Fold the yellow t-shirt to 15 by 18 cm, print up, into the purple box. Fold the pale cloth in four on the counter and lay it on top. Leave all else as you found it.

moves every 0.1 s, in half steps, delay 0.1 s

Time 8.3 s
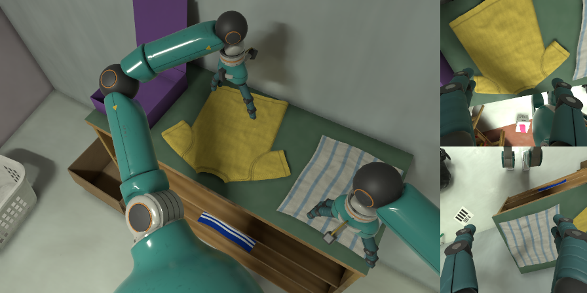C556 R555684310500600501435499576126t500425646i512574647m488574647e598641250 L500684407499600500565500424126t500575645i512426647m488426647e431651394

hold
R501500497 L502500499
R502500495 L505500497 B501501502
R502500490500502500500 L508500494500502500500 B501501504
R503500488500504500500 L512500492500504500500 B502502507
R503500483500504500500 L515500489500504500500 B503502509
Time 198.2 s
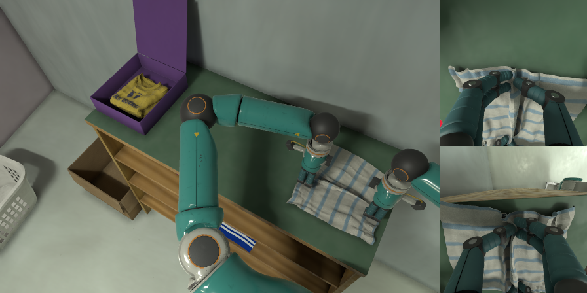C556 R592726342498600501446499416000t500494640i512508643m488509643e637670281 L552727367500600498554502584002t500509642i512491643m488489644e479664380

Rt500495503i500503502m500503502 L500502500
R500504500i500503502m500503502 Lt500503502i500498502m500498502
Rt500496502i500503502 Lt500503502
Rt500496502m500503502
Rt500496502i500503502 L501500502i500498501
Rt500496502 L500498503t500503501i500497501m500497501
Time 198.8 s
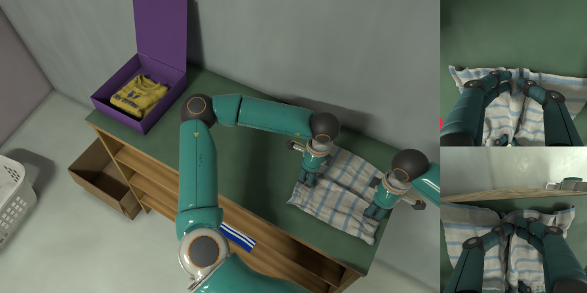C556 R592726342498600501446500416004t500490643i512509645m488512645e637670281 L552727367500600498554501584007t500512644i512489645m488487646e479664380

L500496503t500505501i500495501m500496500
L500492503497500500500t500508501i500492501m500494500
L503492503t500505500i500494500m500496500
L504494505t500506500i500493500m500494500
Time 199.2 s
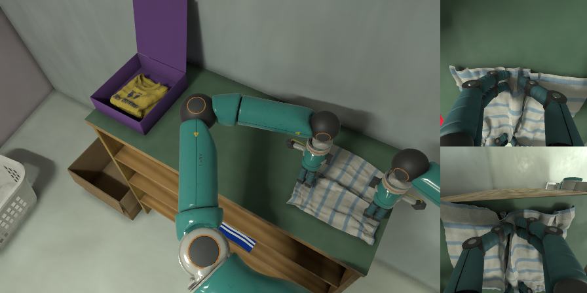C556 R592726342498600501446500416005t500489643i512510645m488512645e637670281 L552726368500600497554502584016t500517645i512485646m488483646e479664380

L505496506498500501500i500496500m500496500
L505496509497500503500t500506500i500494500m500494500
L506498510497500503500
L506498510496500501500t500505500i500494500m500495500
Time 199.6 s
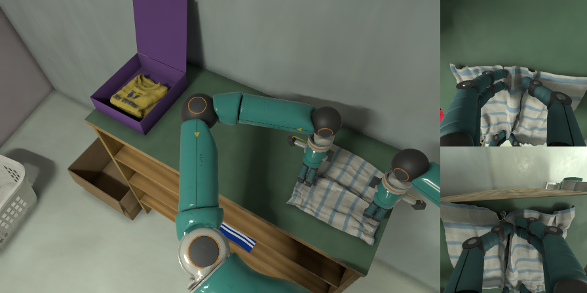C556 R592726342498600501446500416005t500489643i512510645m488512645e637669281 L553724369499600495553504584030t500524645i512477646m488477646e480664380

L505500506496500501500t500504500m500496500
L504502505497500503500
L501504502
L500508503498500501500
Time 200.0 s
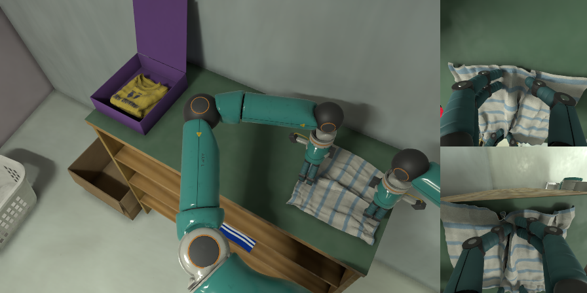C556 R592726342498600501446500416005t500489643i512510645m488512645e637669281 L554724370498600493553507584039t500528645i512473646m488473646e481664380

L500512503498500501500
hold
hold
hold
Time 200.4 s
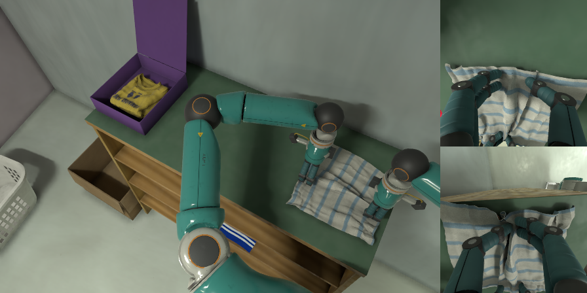C556 R592726342498600501446500416005t500489644i512510645m488512645e637669281 L554726371497600492553508584039t500529645i512472647m488472646e482665380

L500504500
hold
Lt500501501
L500506500
hold
Lt500502501
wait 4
L499506498t500498500i500501500m500501500
L499504498t500493498i500505499m500505499
L497504497t500498500i500501500m500501500
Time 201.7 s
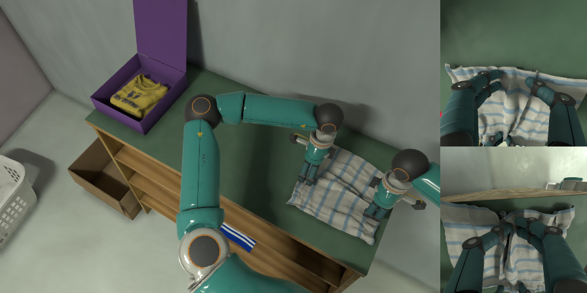C556 R592726342498600501446500416005t500489644i512510645m488512645e637670281 L554726371498600493553507584036t500527645i512473646m488473646e481665380

L498504494t500489497i500508498m500508498
L498502494t500499501i500502501m500502501
L496502495500500500500t500496499i500504499m500504499
L496500495502500499500t500489497i500509498m500509498
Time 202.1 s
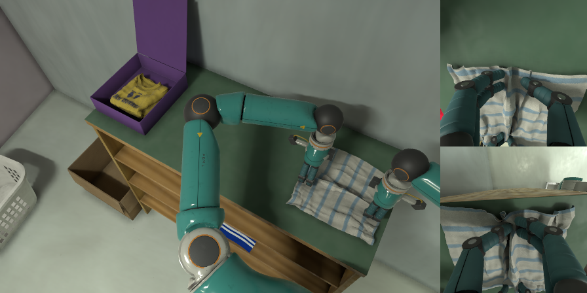C556 R592726342498600501446500416005t500489644i512510645m488512645e637669281 L553726370497600492553508584026t500521644i512478646m488477646e481665380

L496502495t500500501i500501500m500501500
L499500496t500494499i500506499m500505499
L499500496502500499500t500504503i500499502m500499502
L499502496t500496499i500503500m500503500
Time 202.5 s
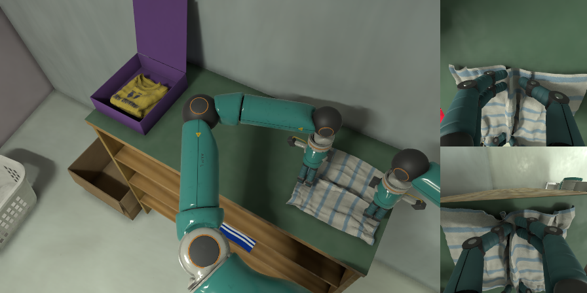C556 R592726342498600501446500416005t500489644i512510645m488512645e637669281 L552726368498600494554506584016t500516644i512483645m488482645e480665380

L497504497t500487495i500510497m500510497
Lt500503501i500499501m500500501
hold
hold
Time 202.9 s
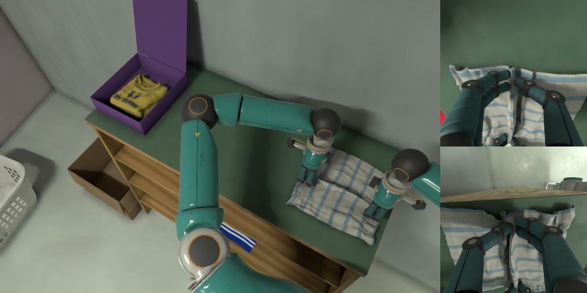C556 R592726342498600501446500416005t500489644i512510645m488512645e637669281 L552726368498600494554506584012t500514644i512485646m488485646e480665380

hold
Lt500504501
Lt500504502m500499500
Rt500496502i500503501 L501504502t500500501i500502499m500503499
R502506499i500504501m500503501 Lt500493498i500507498m500507498
Rt500495502i500506501m500504501 L500506500500500500500t500488495i500511496m500511496
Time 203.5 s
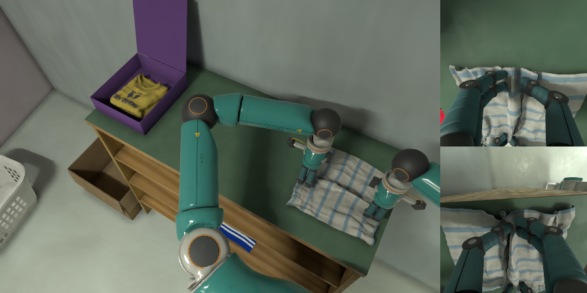C556 R592726342498600501446500416005t500489644i512510645m488512645e637669281 L552726368499600494554506584017t500517645i512483647m488483647e480665380

Rt500494502 L500504500t500501501i500500501m500499501
R500504500t500496502i500503502m500501501 L500502500t500502501i500499501m500499501
Rt500496502 Lt500496499i500503499m500503499
Rt500501500i500500501m500499500 L500504500t500488495i500509497m500511496
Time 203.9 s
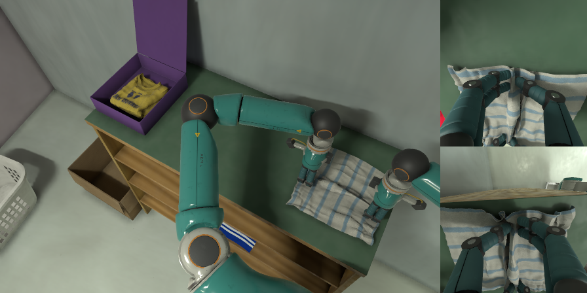C556 R592725342498600501446500416010t500487645i512514646m488515646e637669281 L552727368499600494554506584007t500512643i512488645m488487646e480665380

Rt500506498i500496498m500495498 Lt500491496i500507497m500508497
Rt500507498 L501504502t500497500i500503500m500503500
Rt500503499i500498499m500497499 Lt500501501i500500501m500500501
Rt500499501i500500501m500500501 Lt500502502i500499501m500499501
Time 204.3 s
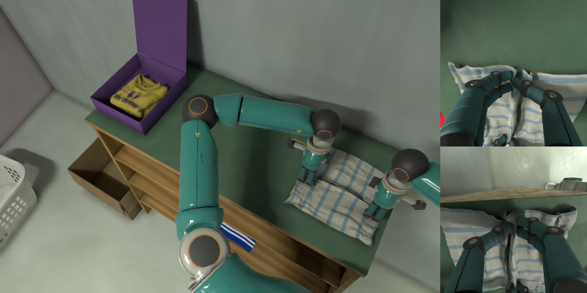C556 R592726342498600501446499416002t500492643i512510645m488511645e637670281 L552727368499600494554506584000t500506642i512492644m488493644e480665380

Ri500501501m500501501 Lt500503502i500499502m500499501
R500504500t500497501 Lt500503502i500498502m500498501
Rt500498501i500502501 Lt500504502
Rt500501500i500499500m500499500 Li500497501
Rt500503500i500498500m500498500 Lt500504502m500498501
Rt500508497i500494498m500494498 Lt500502501i500498501m500499500
Rt500515492i500488495m500488495 L500504500t500498500i500502500m500503499
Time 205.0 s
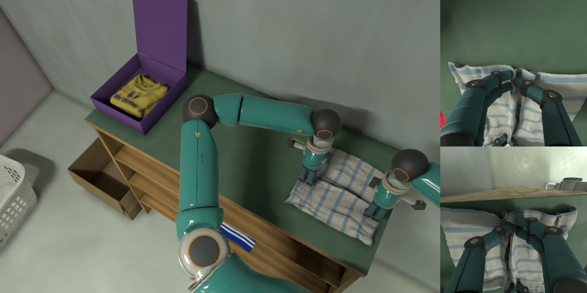C556 R592726342498600501446499416000t500493643i512509645m488509645e637670281 L552727368499600494554505584000t500507643i512492645m488491645e480665380

Rt500515492i500488495m500488495 Lt500493497i500506498m500507497
Rt500512494i500490496m500490496 Lt500492496i500507497m500508497
Rt500519489i500485493m500484493 Lt500485492i500513495m500512495
Rt500522486i500482491m500481491 Lt500479487i500518491m500518491
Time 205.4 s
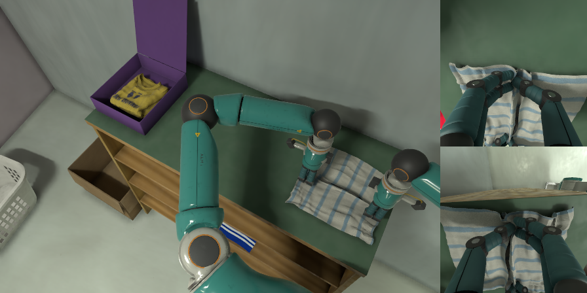C556 R592726342498600501446499416000t500494643i512508644m488508645e637670281 L552727368499600494554506584000t500506643i512493644m488494644e480665380

Lt500478486i500518491
Rt500522486i500482491 Li500518491
L498504501m500517491
R503506500
hold
L501506502
hold
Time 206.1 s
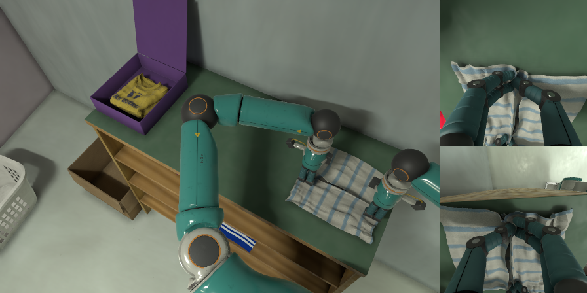C556 R592726342498600501447499415000t500494643i512507644m488508645e637670281 L552727368499600494554506584000t500505642i512494644m488495644e480665380

hold
R501502502 L498502501
R501496502 L498496501502500499500
R501492502 L498492501
R501488502 L500486500
R500484500t500522486m500482491 L499482498
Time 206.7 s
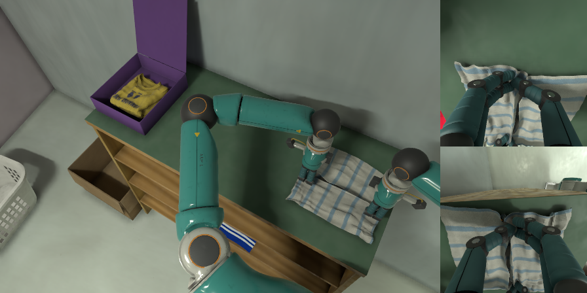C556 R592725342498600500446499416000t500495643i512506644m488507645e637669281 L552726368499600495554505584000t500504642i512495644m488495644e479665380

R500480500 L497482500502500499500
R500480500 L497480500
R500478500 L497478497502500499500
R502478499 L499478498
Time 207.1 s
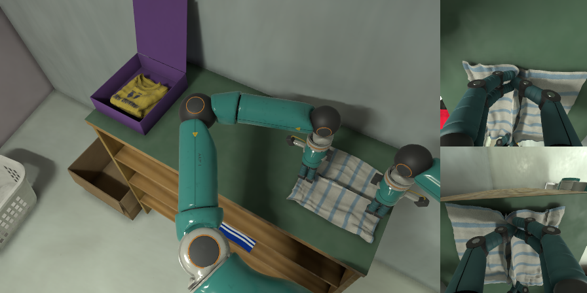C556 R592721342498600500446499416000t500495643i512506644m488507645e637668281 L552722368500600496554504584000t500504642i512495644m488495644e478663380

R500478500 L499478498503500500500
R500478500 L499478498
R499478498 L497478497502500499500
R497478497 L496478498
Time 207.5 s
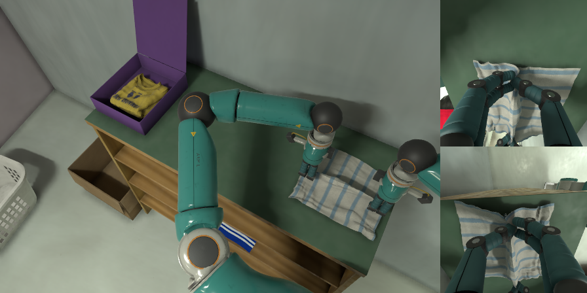C556 R592716342498600500446499416000t500495643i512506644m488507645e636666281 L551717367500600497554502584000t500504642i512495644m488495644e478661379

R497478497 L497478497502500499500
R500480497 L499480496
R500482497 L499482496
R497484497 L499482498502500499500
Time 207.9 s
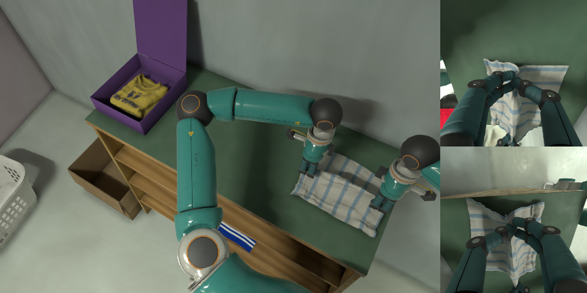C556 R592712341498600501446499416000t500495643i512506644m488507645e636663281 L551713367501600498554501584000t500504642i512495644m488495644e477660379

R497486497502500499500e497486497 L499484498
R499488498e497486497 L499488498
R499490498 L499492498
L500496500
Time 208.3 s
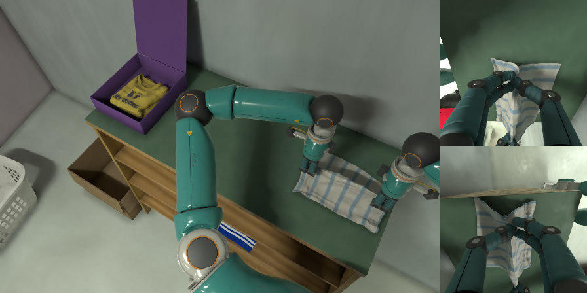C556 R591708341499600501447500416000t500495643i512506644m488507645e635661280 L551709366502600499554500584000t500504642i512495644m488495644e477658378

L500498500
hold
hold
R500494500 L500494500
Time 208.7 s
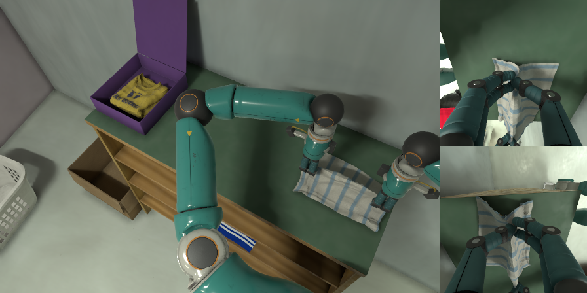C556 R591708341499600501447500415000t500495643i512506644m488507645e635661280 L551709366502600499554500584000t500504642i512495644m488495644e477658378

R500486500 L498488501
R500480500 L498482501
R497478500 L497478500
R497474500 L497474500
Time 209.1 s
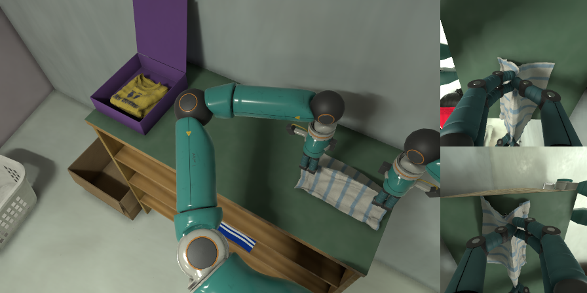C556 R591705341498600501447500415000t500495643i512506644m488507645e635660280 L550706366502600499554500584000t500504642i512495644m488495644e477657378

R496470501 L496470501
R496468501 L496468501
R496468501 L494468500
R494466500 L493466501501500502500
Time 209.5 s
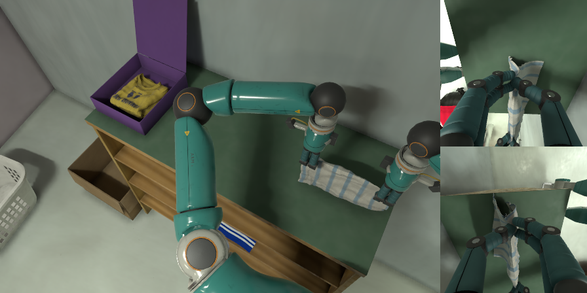C556 R590698341498600501447500415000t500495643i512506644m488507645e633657280 L550699366502600499554500584000t500504642i512495644m488495644e477655377

R493466498499502498500 L493466501e498482491
R492466499e486476502 L493466501
R492466499 L490466501
R490466501 L489466499
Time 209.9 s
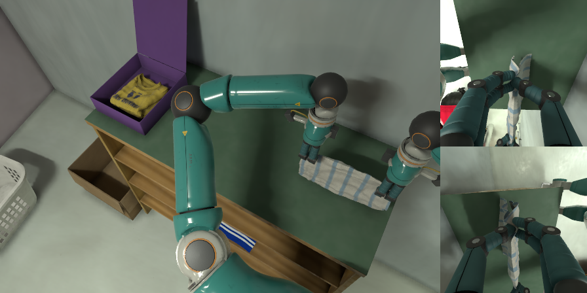C556 R589691341499600501446500416000t500495643i512506644m488507645e631653281 L548692367501600499554500584000t500504642i512495644m488495644e476652376

R489470499 L487470498
R487470498 L487472498
R487472498 L487474498
R487476498 L487476498
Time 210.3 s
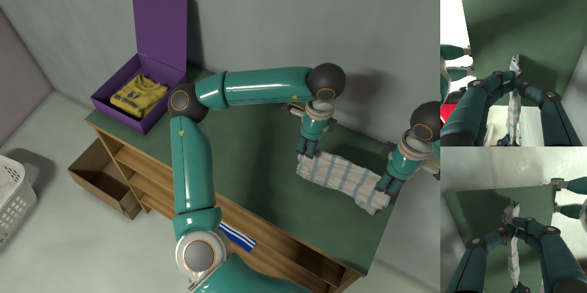C556 R586684340499600501446500416000t500495643i512506644m488507645e628650282 L546686366501600499553500585000t500504642i512495644m488495644e475650375

R490478498 L487478498
R490482498 L490482498
R493486498 L493486498
hold
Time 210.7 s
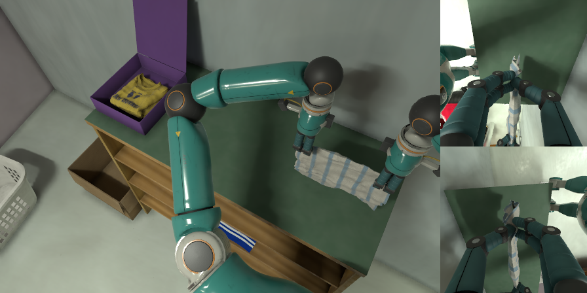C556 R584680340499600501446500416000t500495643i512506644m488507645e626647282 L543681366501600499553500585000t500504642i512495644m488495644e473648374

R500498500
L500500500
hold
hold
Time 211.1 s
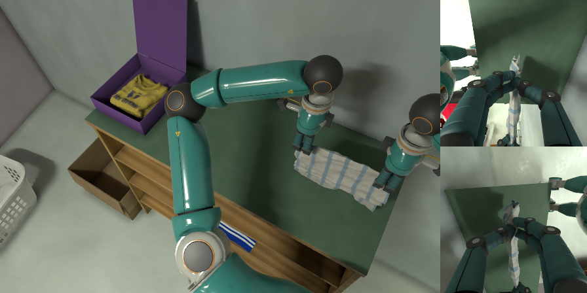C556 R584680340499600501446500416000t500495643i512506644m488507645e625647283 L543681365501600499553500585000t500504642i512495644m488495644e473648374

hold
R500500500
hold
hold
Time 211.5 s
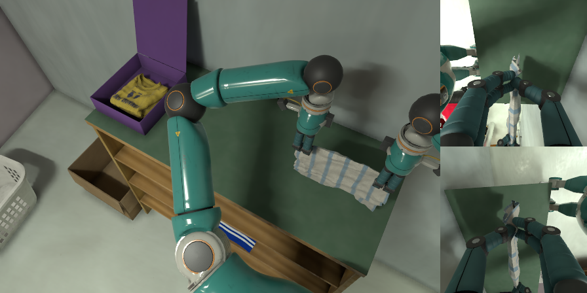C556 R584680340499600501446500416000t500495643i512506644m488507645e625647283 L543681365501600499553500585000t500504642i512495644m488495644e473648374

hold
hold
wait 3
R494504490 L494504490
R489508481 L487506482
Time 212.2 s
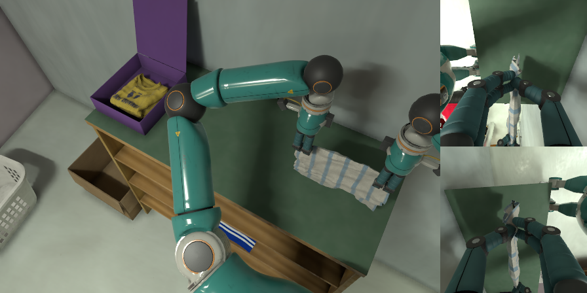C556 R583680340499600501446500416000t500495643i512506644m488507645e626647282 L543681365501600499553500585000t500504642i512495644m488495644e473648374

R486508478e508496488 L486508480
R487508482501500502500 L487508482
R490508485 L489508483
R491508486 L491508486
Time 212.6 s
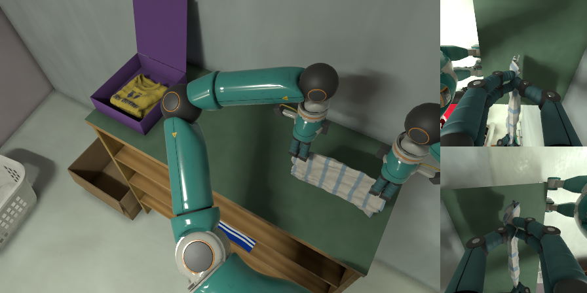C556 R581682335499600501446500416000t500495643i512506644m488507645e627647280 L540683361501600500553500585000t500504642i512495644m488495644e470649373

R494508490 L494508490
R495508491498498501500 L494508492499500498500
R495510494 L495510494
R497510497 L497510497
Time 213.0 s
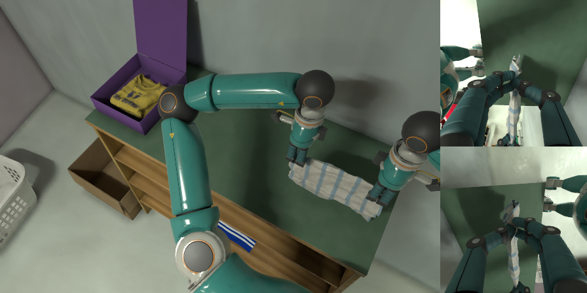C556 R579683333498600501446500416000t500495643i512506644m488507645e628647280 L539684359502600499553500584000t500504642i512495644m488495644e469649373

R499510498 L499510498
R501510502 L501510502
R504510505 L504510505
R505510506 L505510509
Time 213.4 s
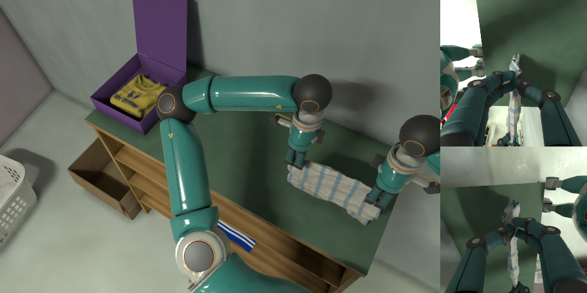C556 R579685333498600500447499415000t500495643i512506644m488507645e629649280 L539686359502600499554500584000t500504642i512495644m488495644e468650374

R506512510 L506510510
R508512512 L508512512
R508512512 L508512512
R508510512 L508512512
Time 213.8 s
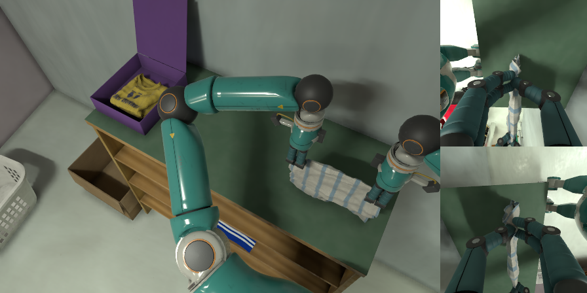C556 R580688335498600500447499415000t500495643i512506644m488507645e629650281 L540688361502600499554500584000t500504642i512495644m488495644e469651374

R509510514 L508510512
R509512514 L509512514
R509512514 L510512515
R509512514 L509512514
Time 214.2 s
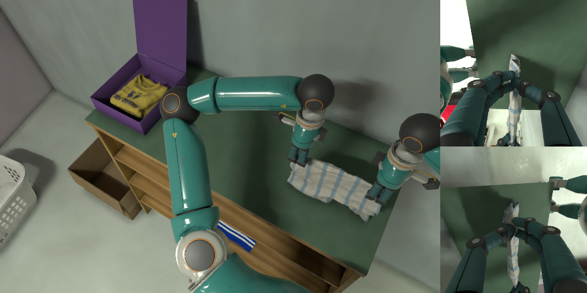C556 R582690338498600500447499415000t500495643i512506644m488507645e629652282 L542691364502600499554500584000t500504642i512495644m488495644e470653375

R509512514e500502500 L508512512
R508514512 L508512512e503500500
R508512512 L507512515
R508514512 L509512514
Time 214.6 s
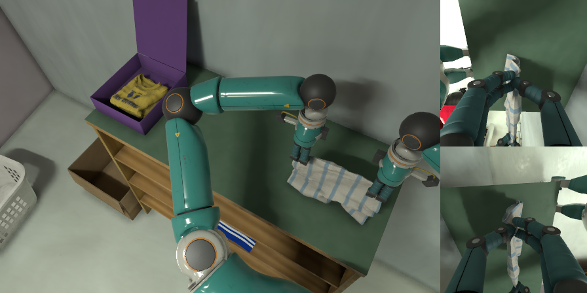C556 R584693341498600500447499415000t500495643i512506644m488507645e629653283 L544694366502600499554500584000t500504642i512495644m488495644e471653376

R508514512 L508514512
R508512509 L505512509
R504508505 L502508506
R500504500 L501506502
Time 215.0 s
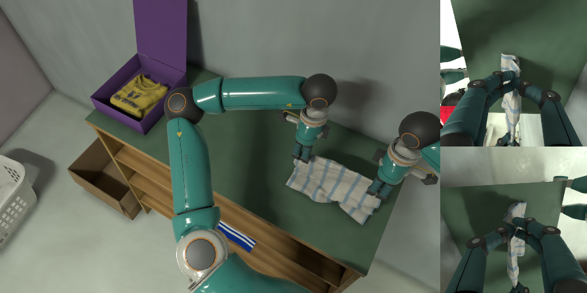C556 R585695343498600500447499415000t500495643i512506644m488507645e629654284 L545696369502600499554500584000t500504642i512495644m488495644e472654376

R496502495 L499504496
R495502491 L495502491
R494502490 L492500488
R492502488 L491500486
